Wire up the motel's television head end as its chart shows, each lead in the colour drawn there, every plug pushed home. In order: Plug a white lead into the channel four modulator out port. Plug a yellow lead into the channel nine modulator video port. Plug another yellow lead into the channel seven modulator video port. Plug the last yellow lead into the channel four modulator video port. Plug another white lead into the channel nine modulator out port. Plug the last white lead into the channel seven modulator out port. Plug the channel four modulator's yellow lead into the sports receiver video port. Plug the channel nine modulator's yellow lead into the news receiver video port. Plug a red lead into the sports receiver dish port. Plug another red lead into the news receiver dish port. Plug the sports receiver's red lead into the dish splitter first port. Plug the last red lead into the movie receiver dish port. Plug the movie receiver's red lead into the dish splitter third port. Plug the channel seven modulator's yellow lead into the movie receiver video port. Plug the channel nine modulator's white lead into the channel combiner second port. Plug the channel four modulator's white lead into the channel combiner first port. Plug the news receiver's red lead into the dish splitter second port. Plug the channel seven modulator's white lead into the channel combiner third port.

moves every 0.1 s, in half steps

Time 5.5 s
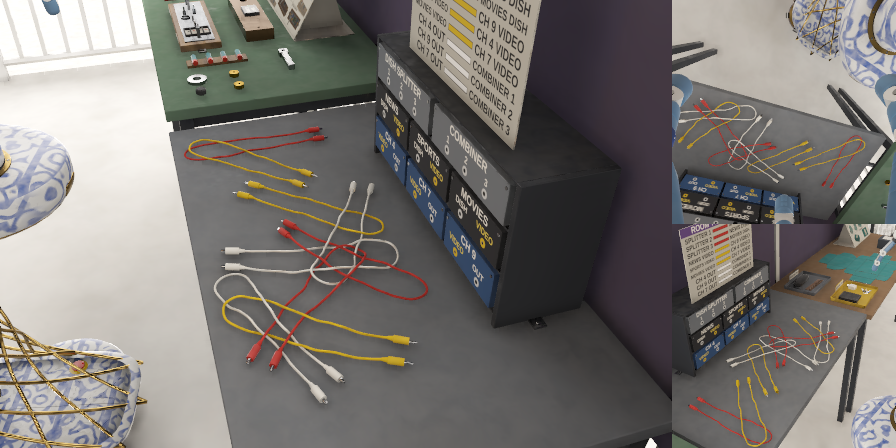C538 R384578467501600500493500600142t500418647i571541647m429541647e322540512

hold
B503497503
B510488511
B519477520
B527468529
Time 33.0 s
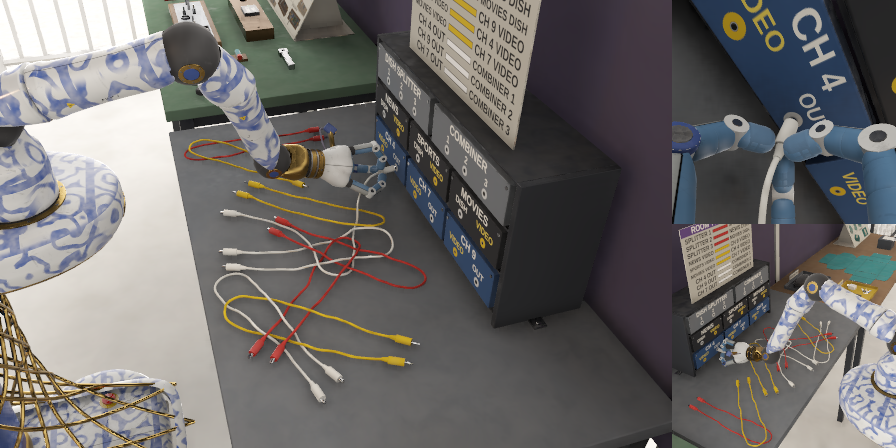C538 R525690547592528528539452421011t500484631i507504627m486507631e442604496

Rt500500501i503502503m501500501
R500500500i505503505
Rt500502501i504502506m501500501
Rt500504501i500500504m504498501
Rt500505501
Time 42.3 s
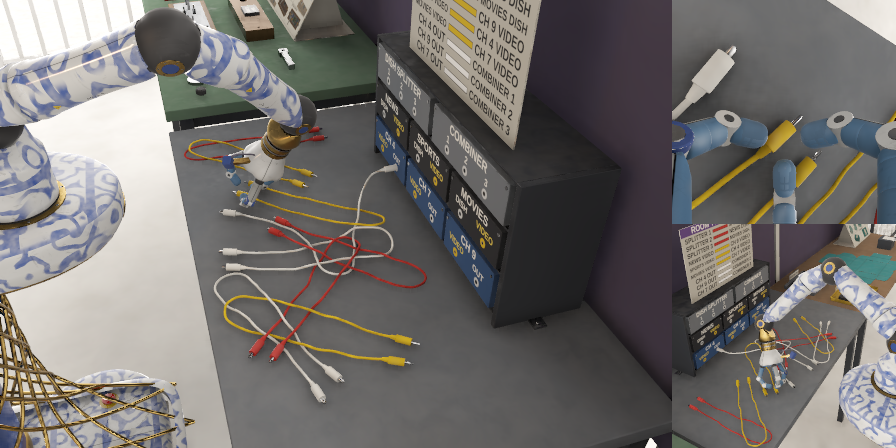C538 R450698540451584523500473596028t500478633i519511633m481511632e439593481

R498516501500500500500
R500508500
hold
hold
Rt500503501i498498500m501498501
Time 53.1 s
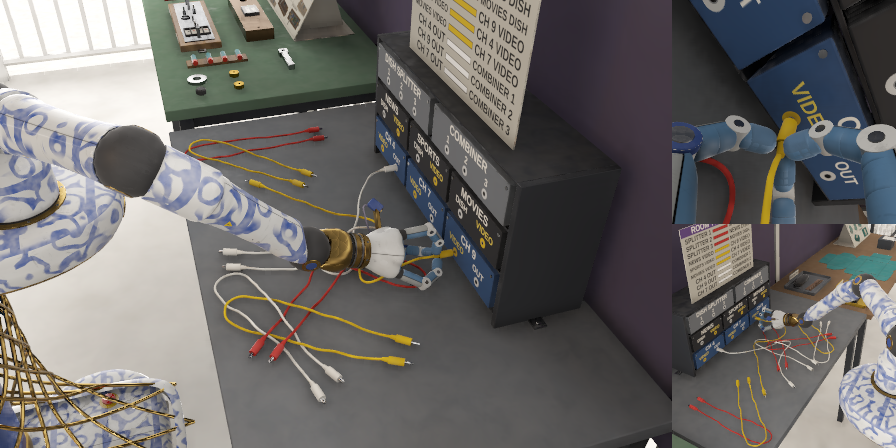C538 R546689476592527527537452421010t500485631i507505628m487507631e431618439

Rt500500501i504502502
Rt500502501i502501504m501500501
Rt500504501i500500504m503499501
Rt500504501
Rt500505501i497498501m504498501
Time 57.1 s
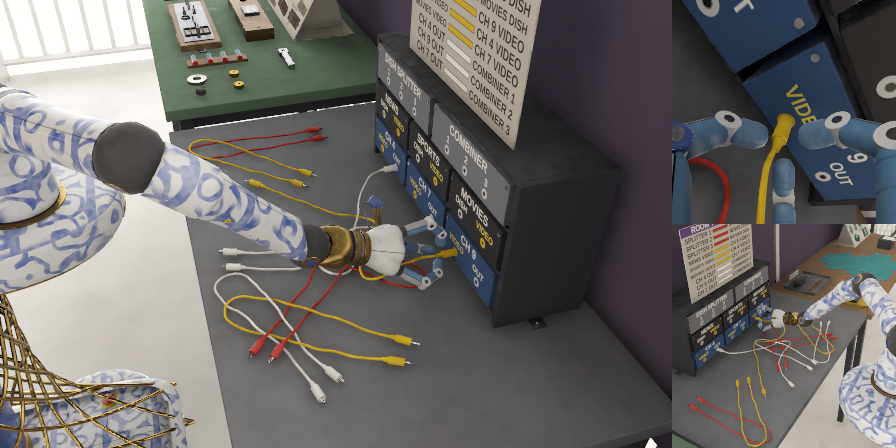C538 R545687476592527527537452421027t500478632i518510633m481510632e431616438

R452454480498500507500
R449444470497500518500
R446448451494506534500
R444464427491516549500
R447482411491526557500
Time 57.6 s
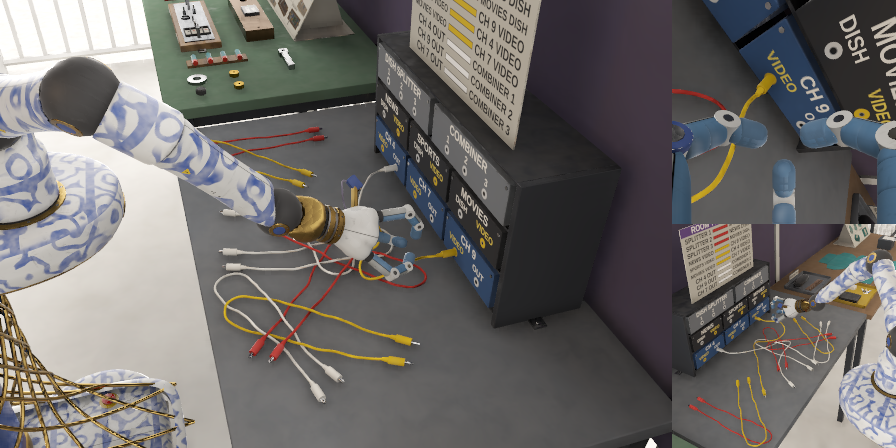C538 R530676464585549520543458420028t500478632i519511633m481511632e421590437

R452496408492538556500
R459508414496544548500
R467522423498546541500
R476536434498542533500
R487546451499534524500
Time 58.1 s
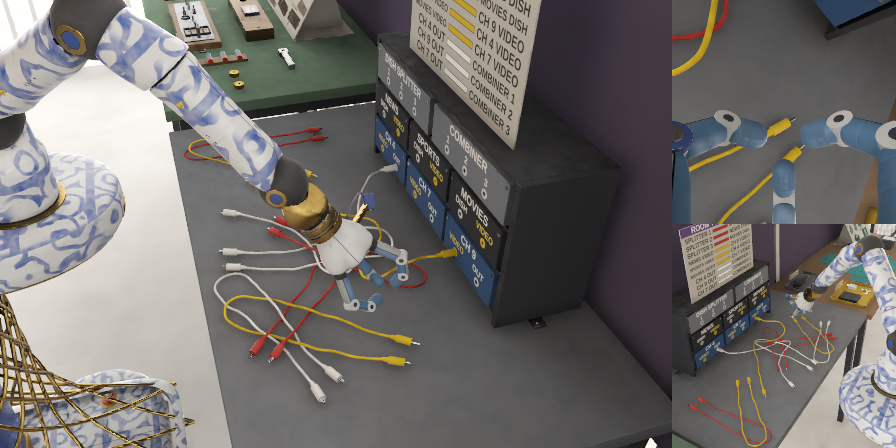C538 R519681442560579493526471408028t500478632i519511633m481511632e424576457

R493546467498524517500
R496542477498514510500
R498526486
R498512494
hold
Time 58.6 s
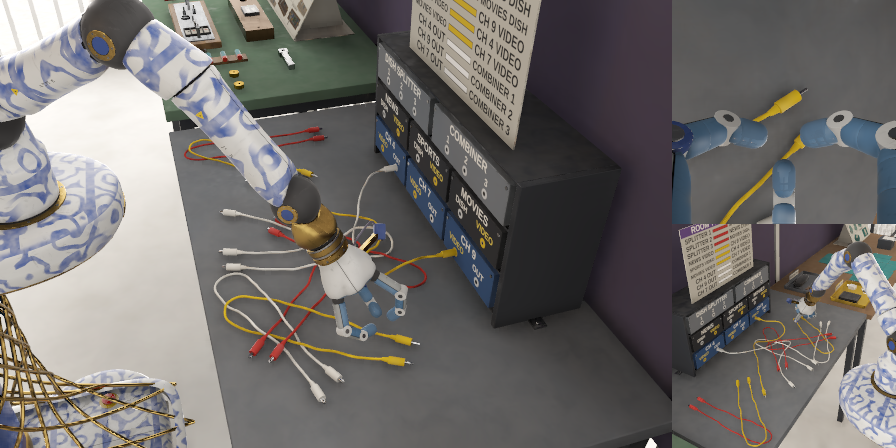C538 R518690436553584486518473405028t500478632i519511633m481511632e429582461

hold
hold
R514506498500506500500
R530516498500510500500
R537524498500514500500
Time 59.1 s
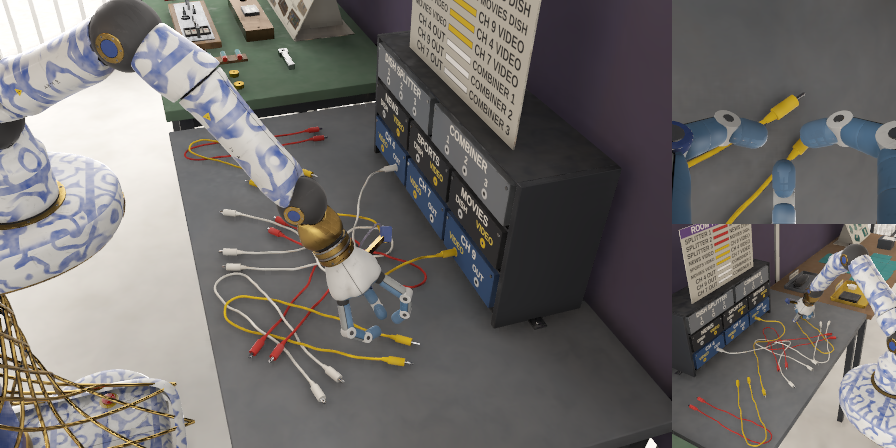C538 R521692436552584484514473405028t500478632i519511633m481511632e432585463

R534526497500516500500
R526526499499512498500
R518526500499506498500
R512522498
R506516501
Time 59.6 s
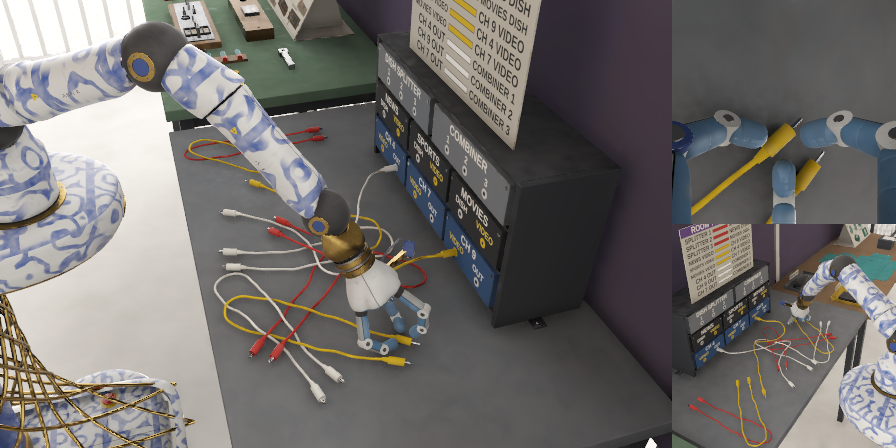C538 R527699435550584480506473404028t500478632i519511633m481511632e438594468

R501510502
hold
Rt500499501
Rt500502501i497499500m502499500
R500506500t500505501i495498500m504498500
hold
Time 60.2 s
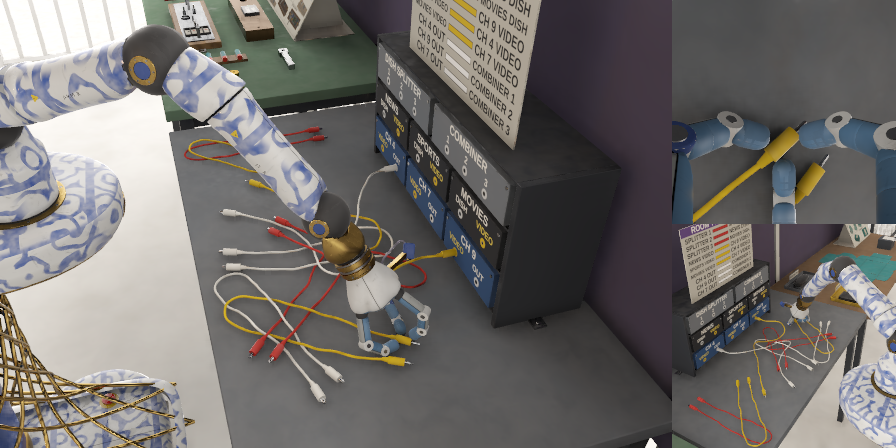C538 R528700435551584480506474404024t500481632i517510633m482510632e438595468

Rt500504500i496497500m504498500
Rt500504500i496497500m504498500
Ri496497500m504498500
R500504497t500504500i498499500m504497500
Rt500499500i500501500m504497500
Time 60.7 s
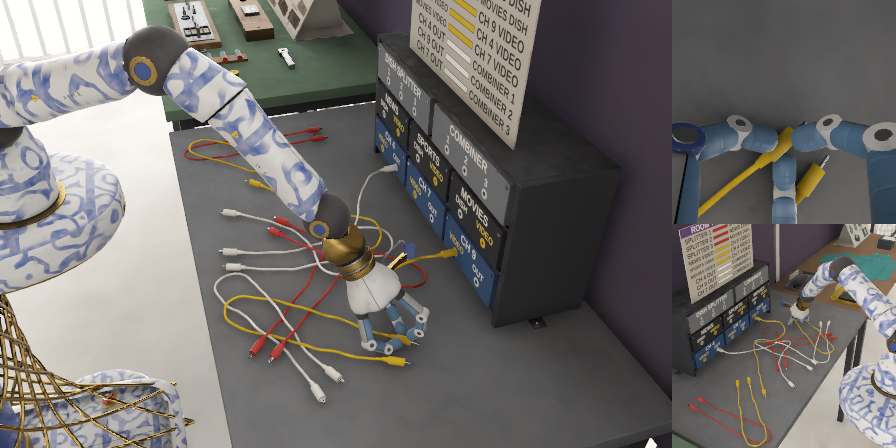C538 R528700435551584480506473404014t500486633i513507633m487508633e438595468

Rt500501499i496498498m502498498
Rt500503498i494497497m503498497
Rt500503498i495497497
Ri496498498
hold
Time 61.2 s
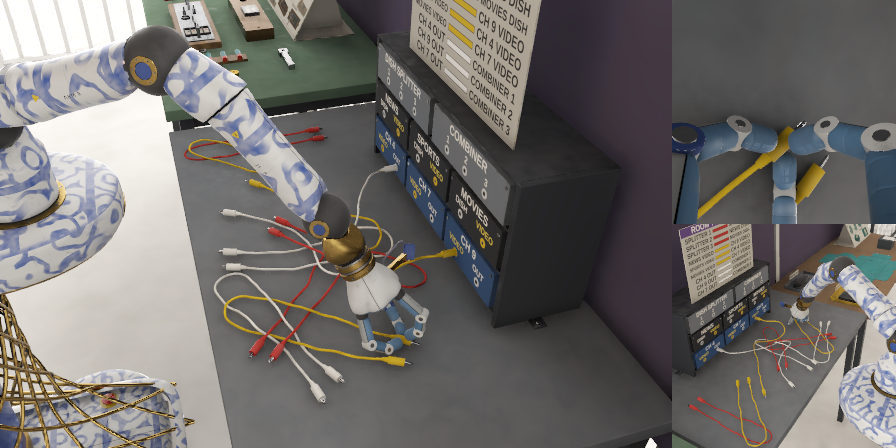C538 R528700435551584479506473404011t500486632i511506631m488508632e438595468

R500506500t500503498i498499500m504497497
hold
Rt500504497i498498500m505496496
R500504500
R498492501t500505497i497498500m506494495
R498476504t500506496i496497499m507494494
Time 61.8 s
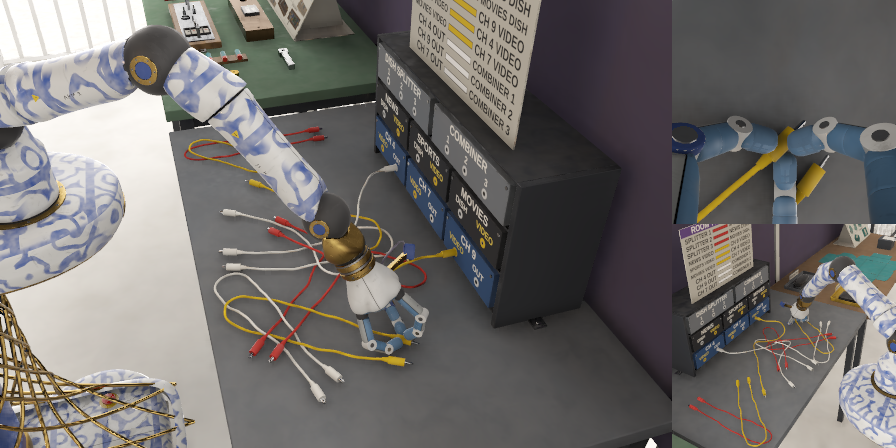C538 R528700435551584480506473404011t500486632i510505631m488508632e438595469

R496458511i497498499
R493452516499498498500t500505497i499499500m505494495
R493468511i500500501
R498490504500498500500
hold
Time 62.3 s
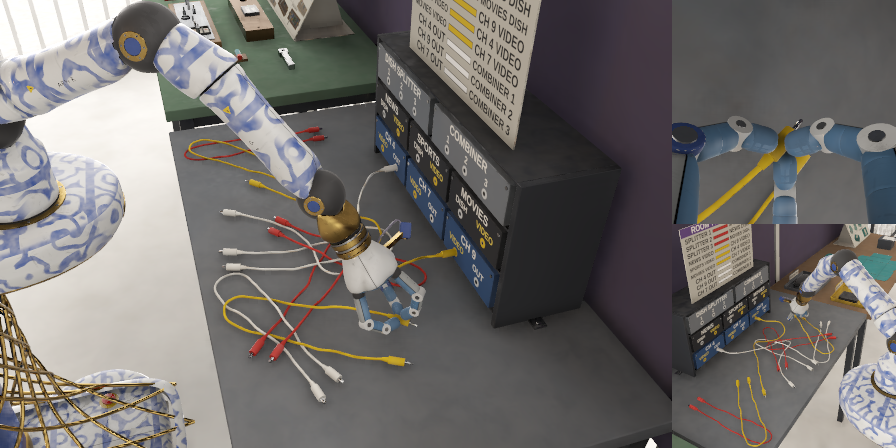C538 R526691438552583480507472404010t500486632i509505630m488508632e435588471

hold
R489472525499494498500
R479446549499488496500
R469440572498484491500t500505496m505492494
R464450585498480491500t500506496m506492494
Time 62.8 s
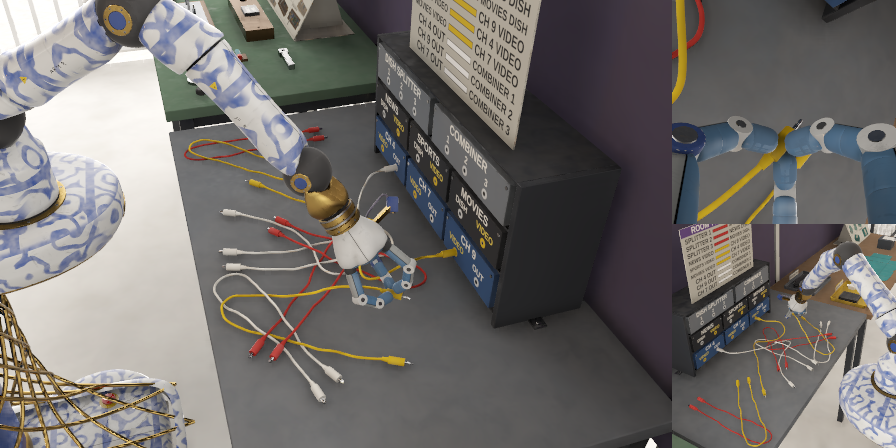C538 R522682448556581483513471405010t500486632i509505631m488508632e430578474

R459462594497476490500i499499500m507491493
R455474602498474488500t500507495i498499500m508491492
R455488605498472488500
R455498605500472487500e478474526
R456504607500472487500
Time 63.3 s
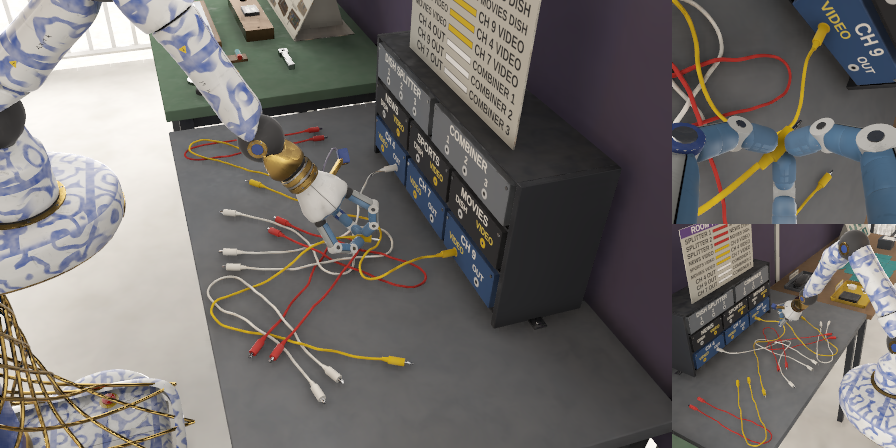C538 R511676475568573496532466412010t500486632i509505631m488507632e421565482

R459508607501472486500
R472514607503472487500
R490520607503474487500i500499500
R520526605503476487500t500506496i501500501m506492493
R550530594504480489500t500505496m506493494
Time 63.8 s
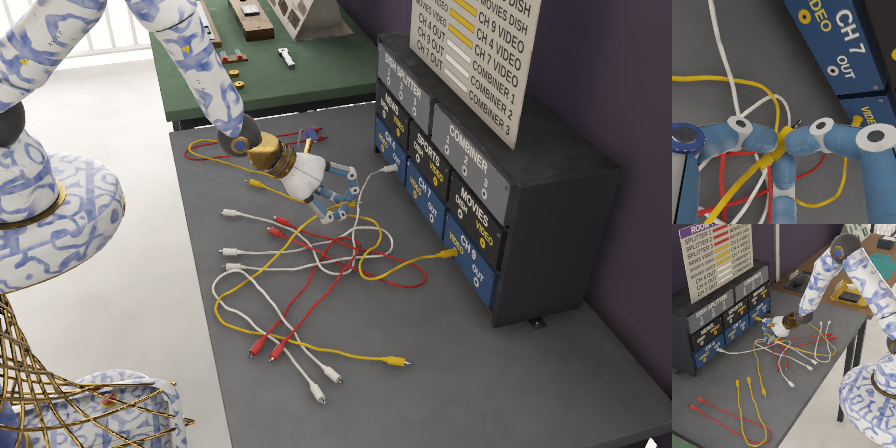C538 R507680505575564514548462421010t500486632i509504631m488507632e423568490

R568530576504484492500
R576530557502488493500t500507495m507492493
R572526539502492493500i499500500m508491492
R563522526t500508494
R547516516500500497500
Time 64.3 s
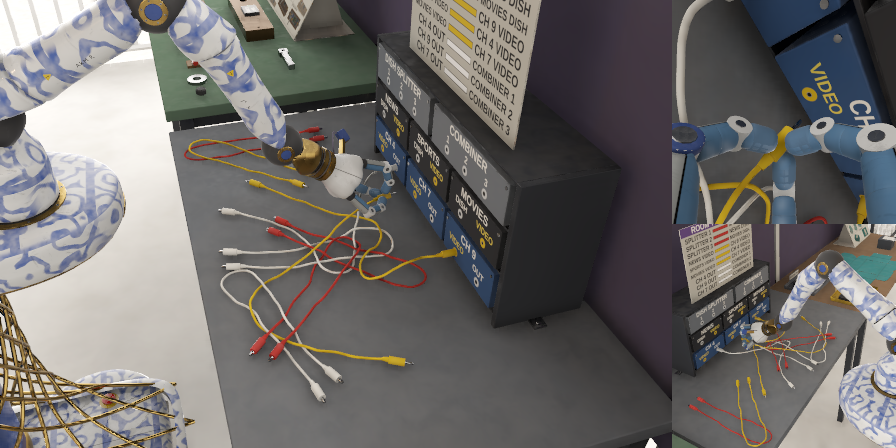C538 R525688520577560523553460425010t500486632i509505631m488507632e434583494

R535510510t500507495
R518506503
R507502499t500505496i501501501m505493494
hold
Rt500506496m506493494
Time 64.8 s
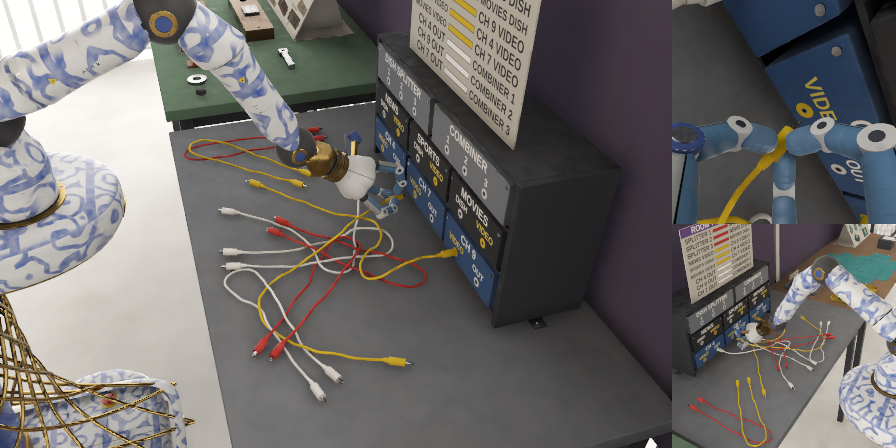C538 R530689521578559523553460425010t500486632i510505631m488507632e436587495

Ri501500501
hold
hold
R500500497
hold
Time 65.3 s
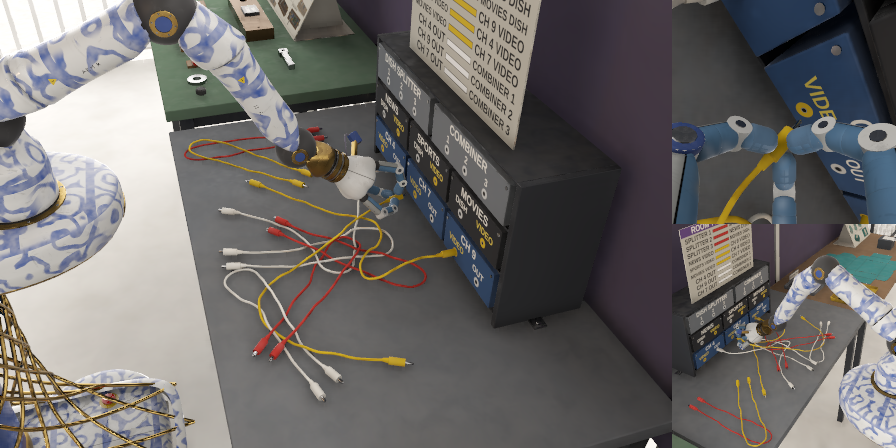C538 R530689521578559523552460425011t500486632i510505632m488507632e436587495

hold
hold
R505498506
R509496511
R511500509
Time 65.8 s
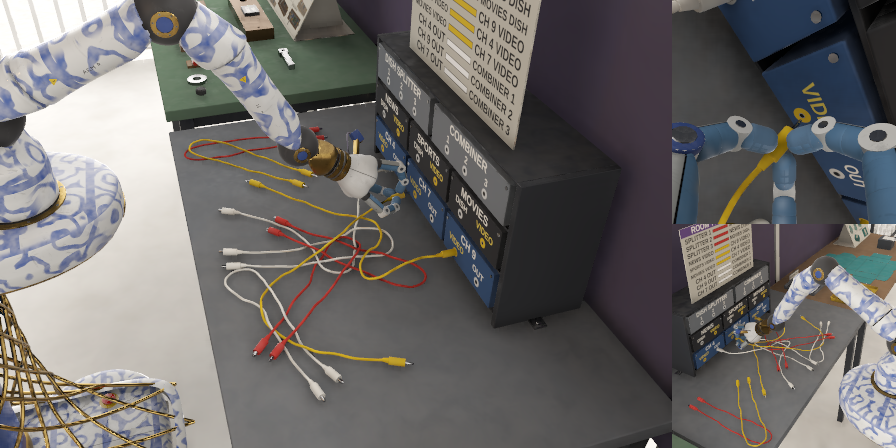C538 R531689523578559523553460425011t500486632i510505632m488507632e436587495

R509502505
R508504501
R506504498
R506504498
R506504498
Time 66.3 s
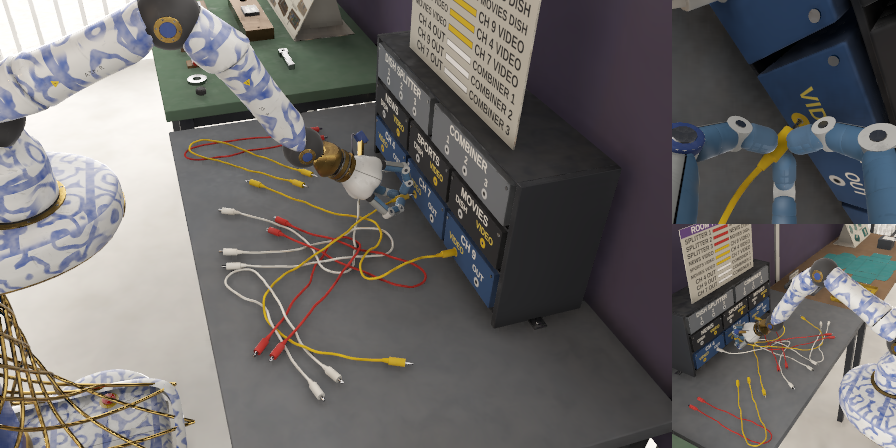C538 R533690523578559523553460425011t500486632i510505632m488507632e437589495

R504504499
R504504499
R506504498
R506502498500500497500
R504500499502500490500e502508506
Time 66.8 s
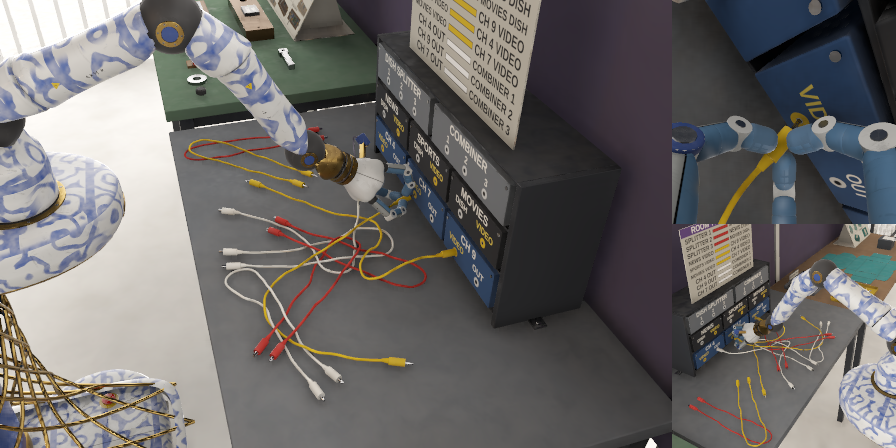C538 R534691522579558523552459425011t500486632i511505631m488507632e438591495

R501498502506500482500t500507495i498499500m507492493
R501496504508500478500t500508495i497499499m508491493
R500494503506500476500
R500492503506500476500t500506496i499500500m506492494
R501492504506498476500i495498495m507493494
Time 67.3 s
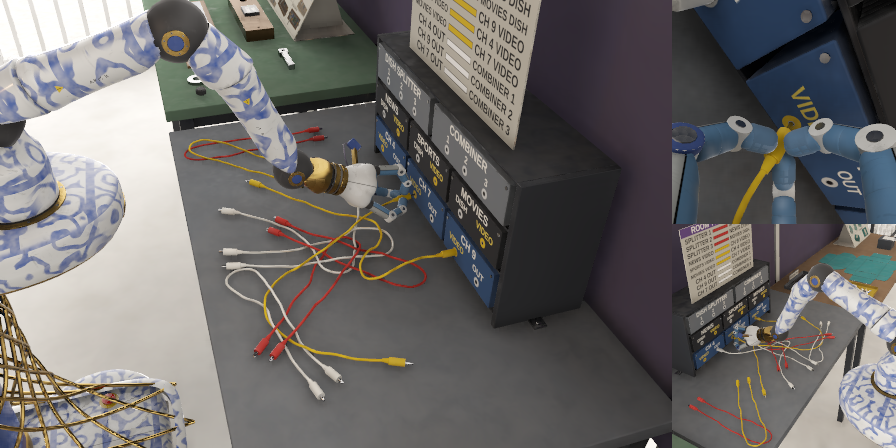C538 R534689522588540526543454422009t500486632i508504631m488507632e439595495

R501492504506498476500t500504497i498499497m505495496
R501494504508500478500t500504498i499500498m504496497
R503498503504500486500t500505497i502501501m505495495
R507500502t500506497i499500500m507494495
R507498502i498499499m508493494
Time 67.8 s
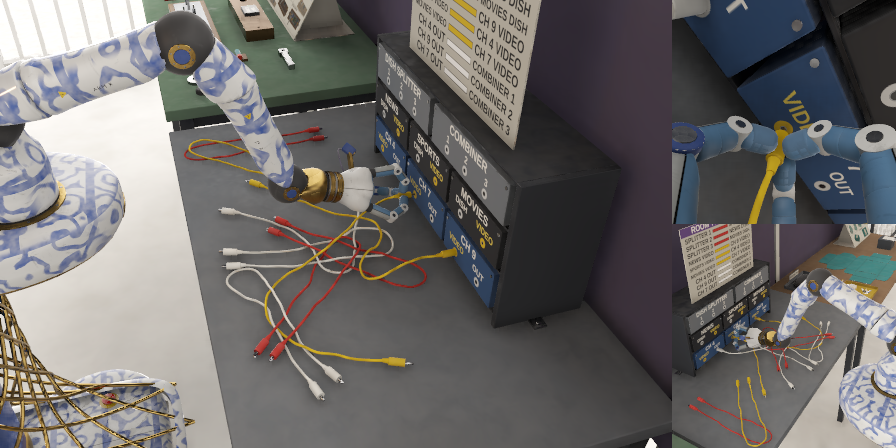C538 R535688523592528527538452421008t500486631i507504628m487507631e441600495

R508498504t500507496i497498498
R508500504i498499499
R510502502t500506496
hold
hold
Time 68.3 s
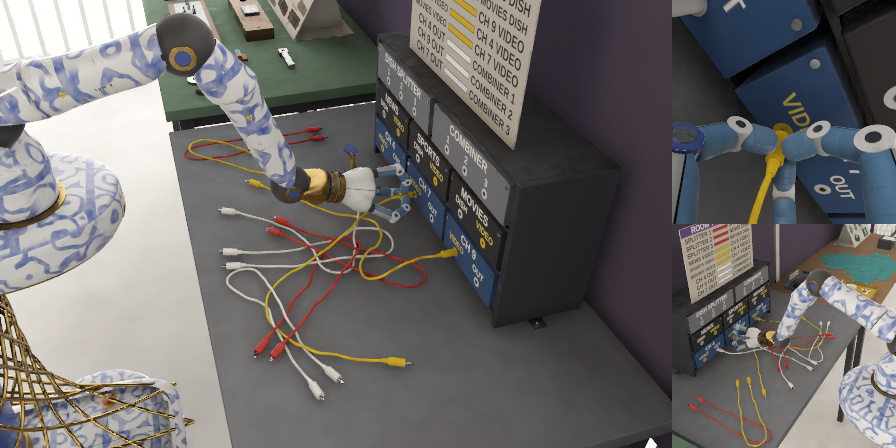C538 R536688523592527527538452421008t500486631i506504628m487507631e441600495

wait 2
Rt500503498i499499499m504496497
R500500500t500500501i499500500m501500500
R494502499t500499500i501501500m499500500
R487504497t500498500i502501500m498501500
R483504496t500497499i503502500
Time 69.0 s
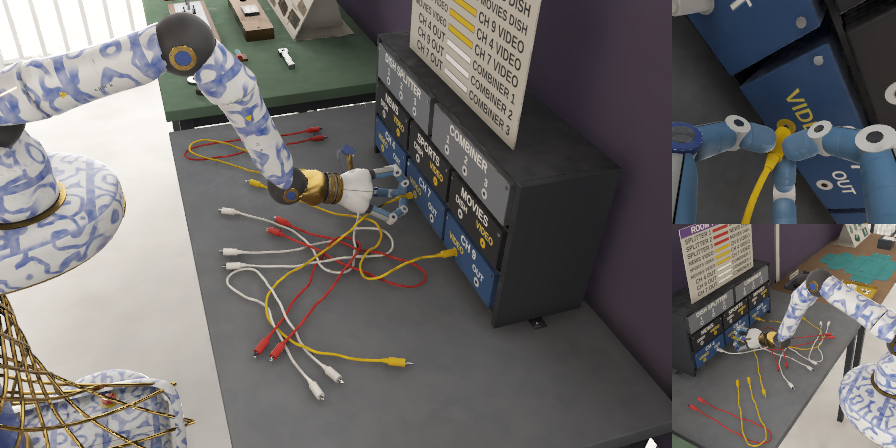C538 R534689523592527527538452421011t500484632i507504628m486508632e441600495

R483504496t500500499i501500500m501499499
R487504497t500501500m501499500
R490504498i503502502
Rt500500501i504503503m500500501
Ri505503503
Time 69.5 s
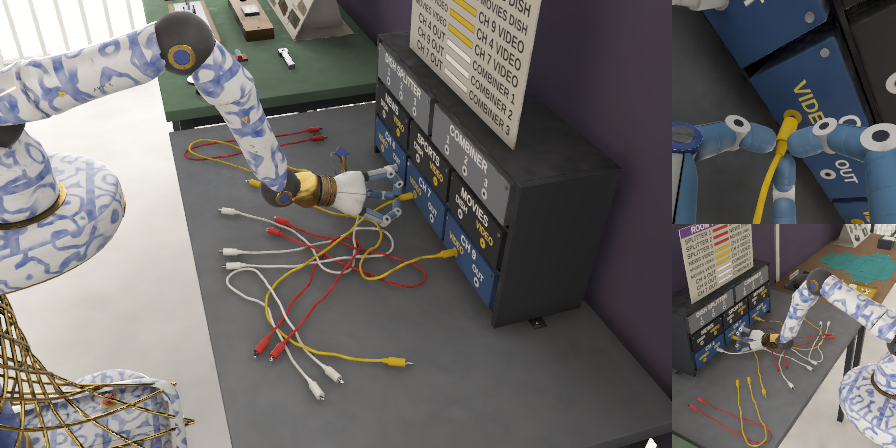C538 R532689522592527527538452421013t500484632i511506630m486508632e441600495

hold
Rt500504501i498499502m504498501
hold
Rt500505500i497498501m504498500
Rt500505500i496497500m500500499
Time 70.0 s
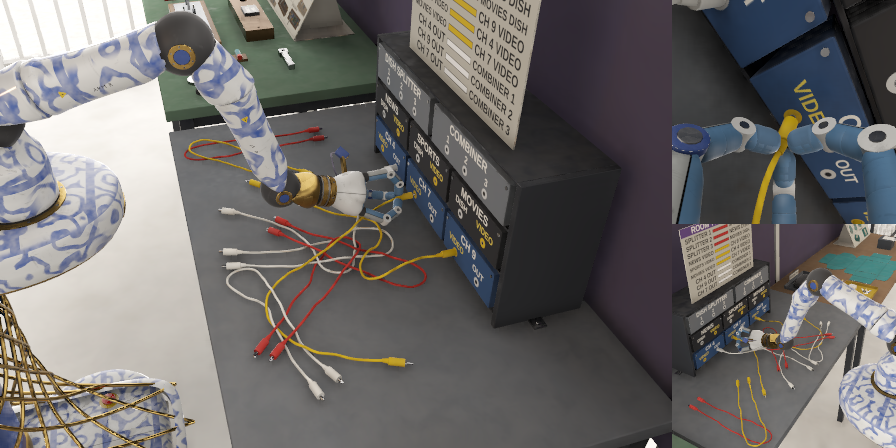C538 R532690522592527527538452421008t500489632i510506633m489506633e441600495

Rt500505500i496497500
Rt500499500i496497500
Rt500503497i495497496m507496496
Rt500506495i492495492m512493493
R503500500t500506496i493496493m510494494
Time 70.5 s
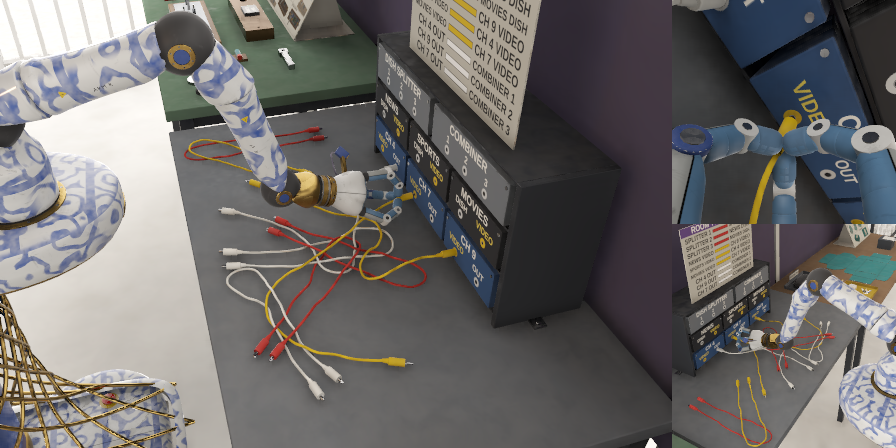C538 R531690522592527527538452421003t500490632i506503631m490507632e441600495

R504498502t500507495i492496493m511494493
R507496502t500506497i495497497m508494495
R511496504t500507496i494497496m510494494
R517496504t500508495i492496494m511493492
R518498506t500509494i491495493m512492491
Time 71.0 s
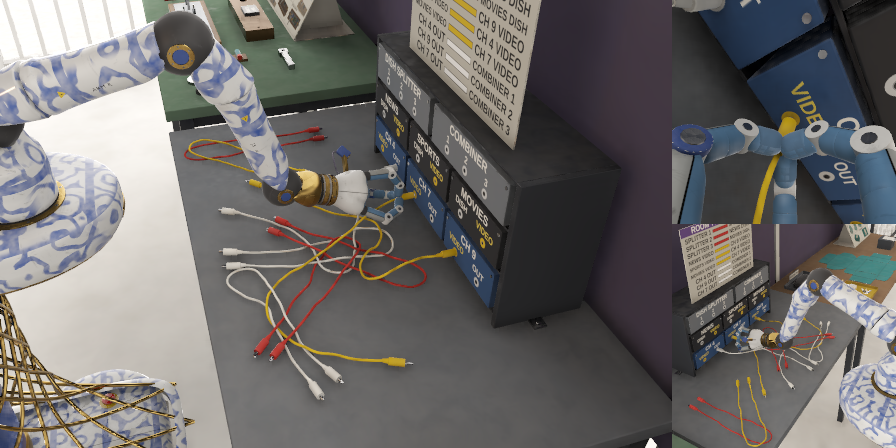C538 R532689522592528527538452421003t500490632i505503630m490507632e441600495

R521498506t500510493i490494492m514491490
R524498506
R524500506
R517502504
R514504504
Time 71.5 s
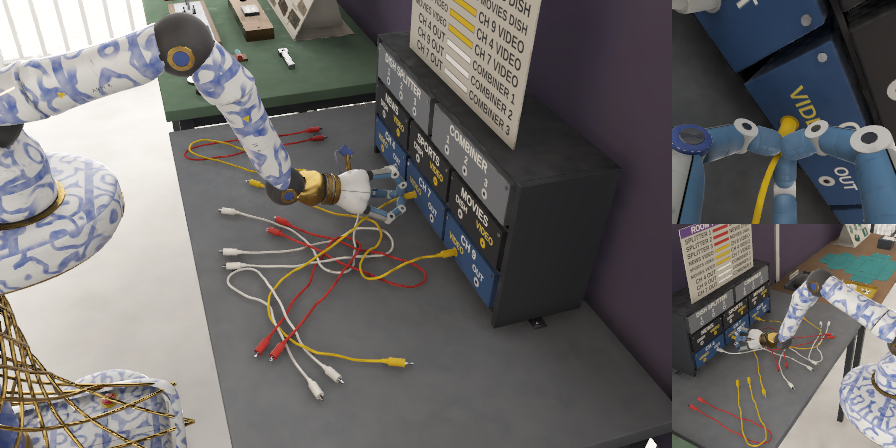C538 R533689522592528527538452421003t500490632i505503630m490507632e441600495

R513502503
R510500502
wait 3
Rt500506496i495497496m510494493
Rt500498499i503502501m501499498
Rt500492501i510506503m495502500
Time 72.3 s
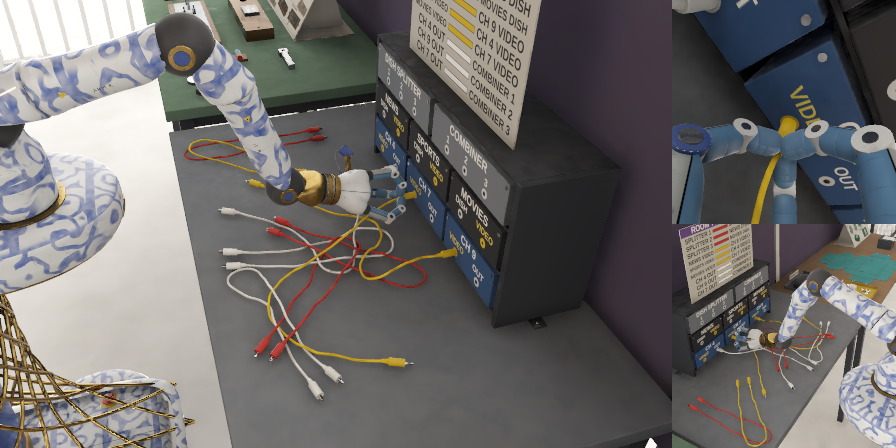C538 R534689522592528527538452421004t500489631i506503630m490506631e441600495

Rt500491501i511507504m494503501
Rt500491502i511507504m493504502
Rt500497501i505504502
Ri501501500m499500500
R499500498t500499500i502501500m498501500
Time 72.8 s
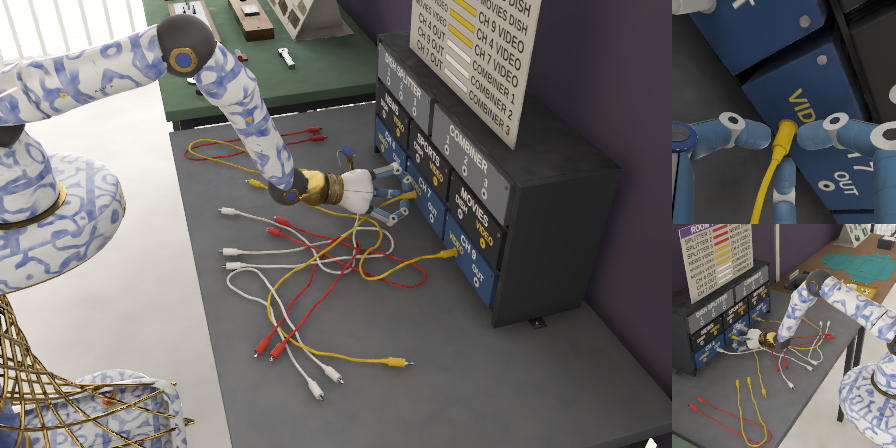C538 R535689523592527527538452421023t500481633i516510633m483510633e441601495

R489494496t500497500i503501500m498501500
R476486494
R465476490
R459468488500502500500
R452454496497510497500
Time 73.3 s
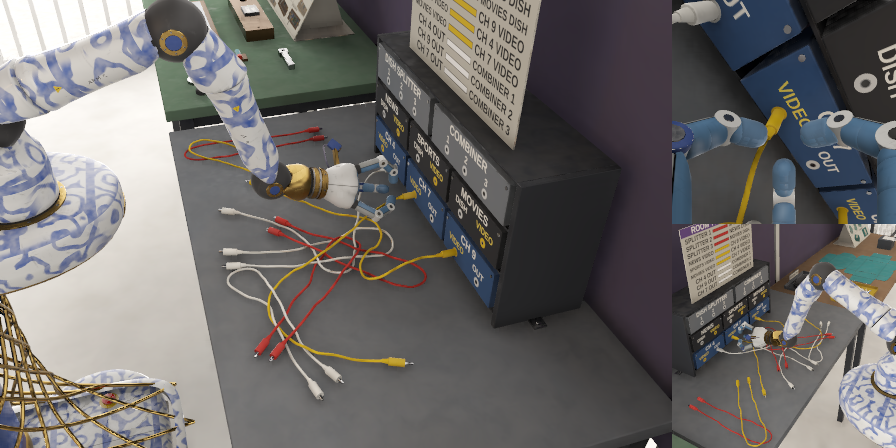C538 R526683520593527526536452420028t500478633i519511633m481511633e439594494

R445446506496520495500e468442543
R434454534492532494500e462452576
R424466558488542492500
R418476576489544496500
R416484583494544505500
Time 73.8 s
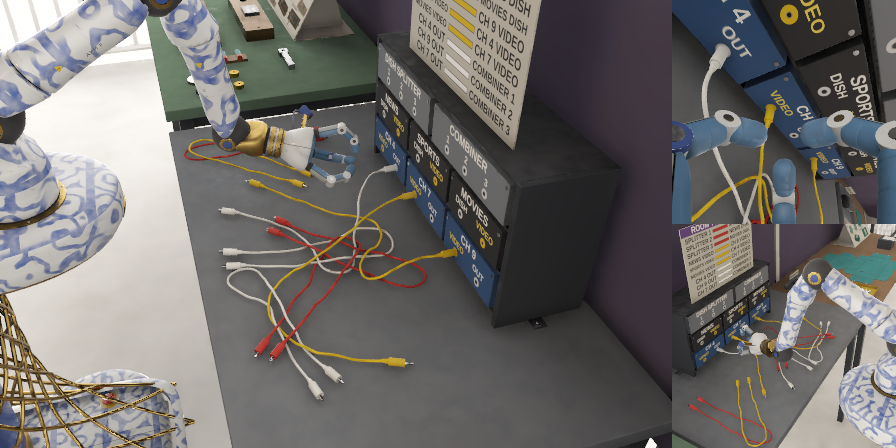C538 R507673533597525494509445417029t500478633i519511633m481511633e429583513

R416490586503540519500
R417498588511536532500
R423508583520538546500
R428520579527542558500e493490501
R438534570530540558500
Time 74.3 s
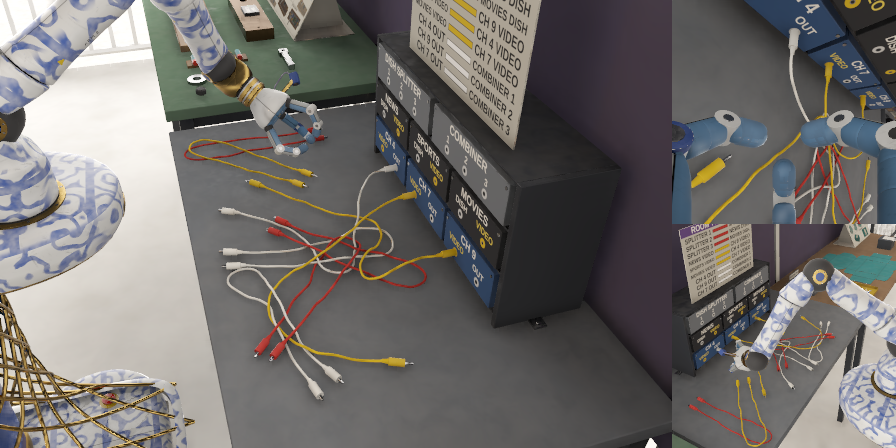C538 R485676553573561470497459409029t500478633i520511633m481511633e420578523

R451544559528534552500
R463548546525528542500
R473548533520522530500
R481542521513514518500
R489532515
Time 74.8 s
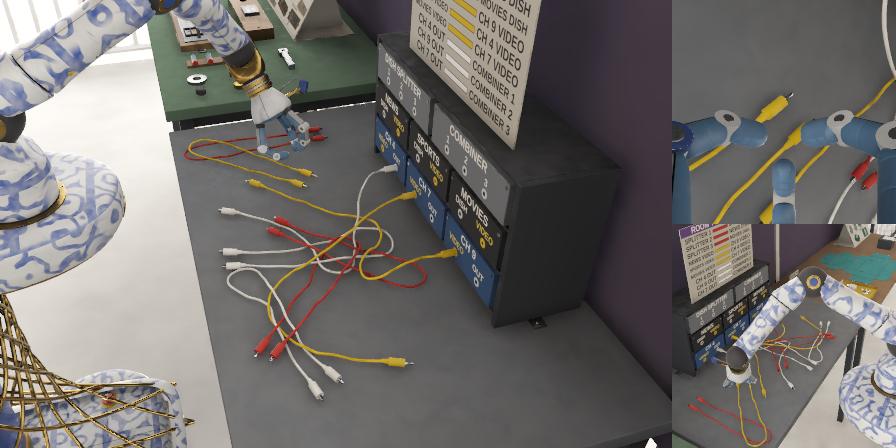C538 R477689563547583470488472405029t500478633i520511633m481511633e426586523

R494518508503500503500
hold
hold
hold
R512508495500502500500
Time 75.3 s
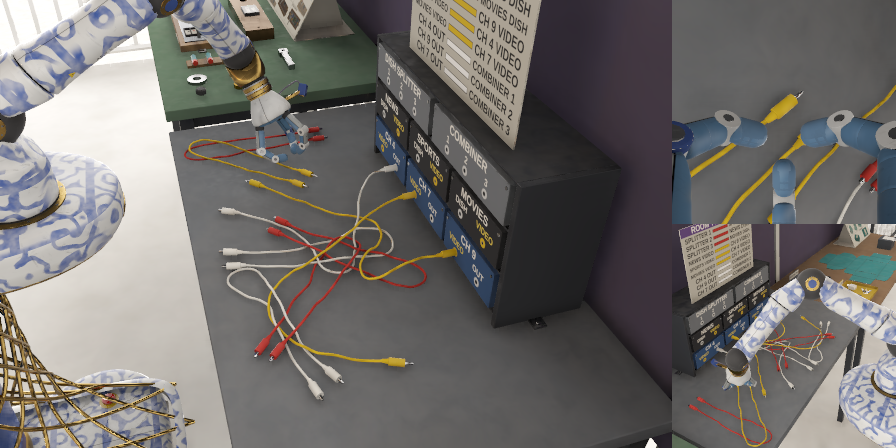C538 R476691564546584471488473404029t500478633i520511633m481511633e426587523

R524516491
R528524487498502501500
R527528488500504500500
R519528492
R513526494
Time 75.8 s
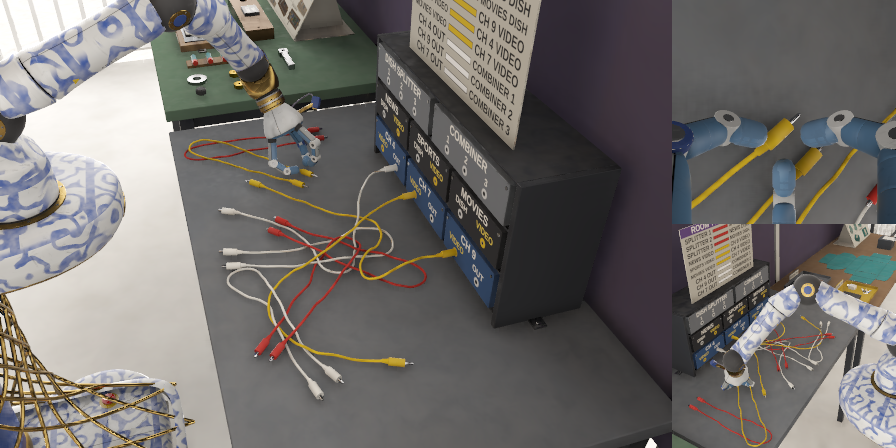C538 R483697561545584469486473405029t500478633i520511633m481511633e429593523

R507522496
R503516497
hold
R499506498
hold
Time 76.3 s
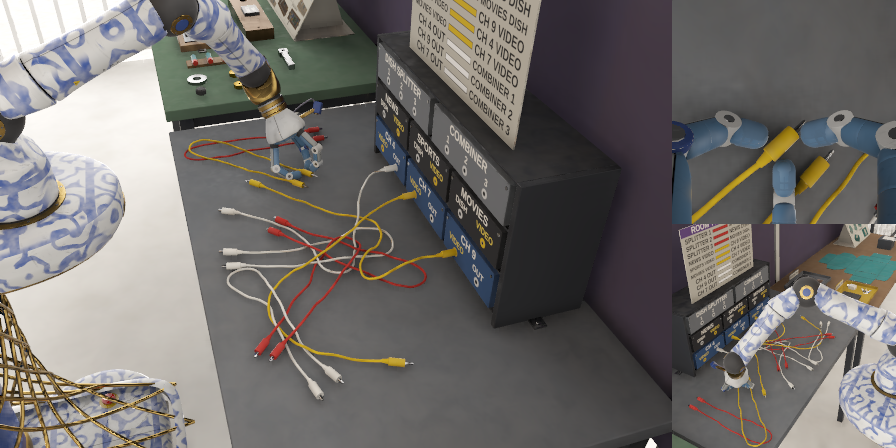C538 R484700561545584470485474405028t500478632i520511633m481511633e430595523

Rt500504500i497498499m502499500
Rt500506500i495497499m504497500
hold
Rt500504500i496498500m504497500
Rt500503500i496498500m504498500
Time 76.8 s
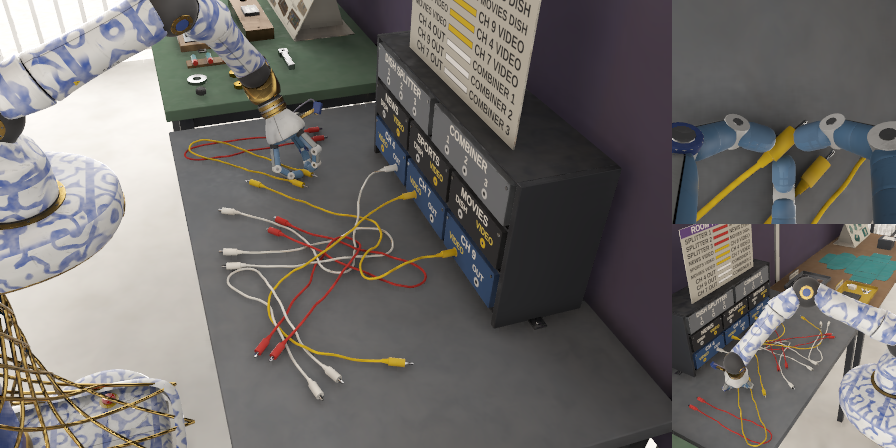C538 R484700561545584470486474405017t500484632i515508632m486508633e430595523

Rt500503500i496498500m504498500
Rt500504500i496498500m504498500
Rt500500499i498499499m502499499
Rt500502498i495498497m504497496
hold
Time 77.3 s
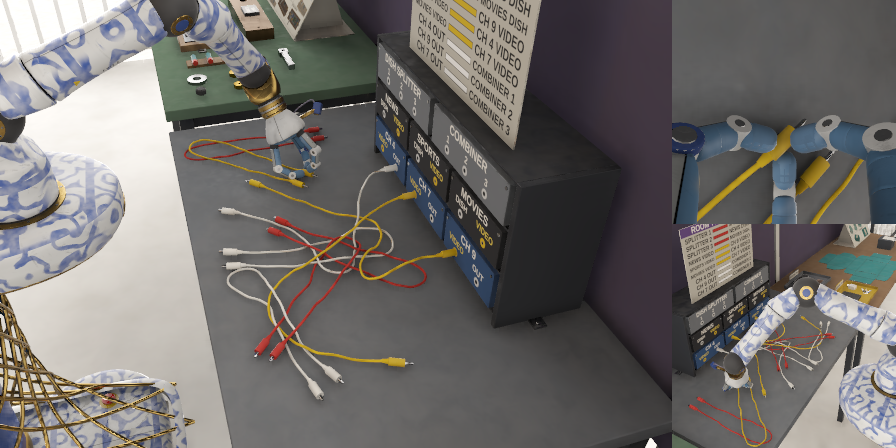C538 R484700560545584470486473405012t500485632i512507631m488507632e430595524

Ri496498498
R499504498t500503498
Rm504496497
R499506498t500504497m505496496
Rt500505497i497498499m506495495
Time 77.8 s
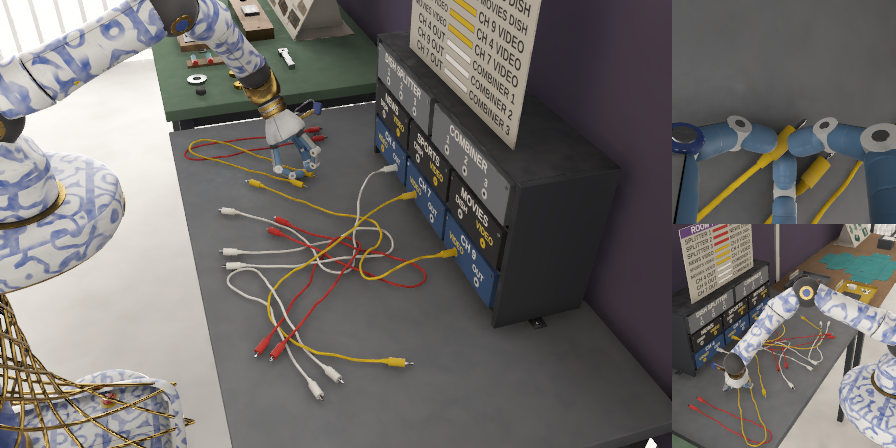C538 R484700560545584470485473405011t500486632i510506630m488507632e430595524

hold
R500504500t500506496i497497499m507494494
R500494500
R500480500
R502460499496496498500i499500501m506494495
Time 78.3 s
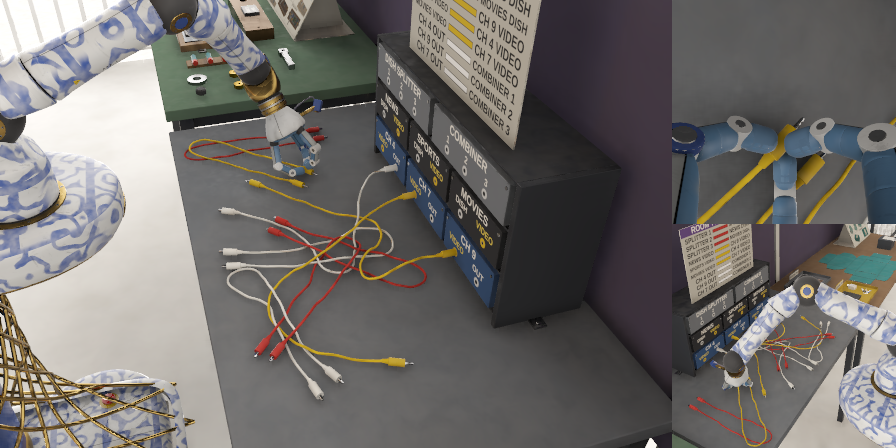C538 R484697560545584469486473405009t500486632i509504629m489508632e430594523

R502452499496494495500t500504497i501501502m505494496
R503468500497496497500
hold
Rm504493495
hold
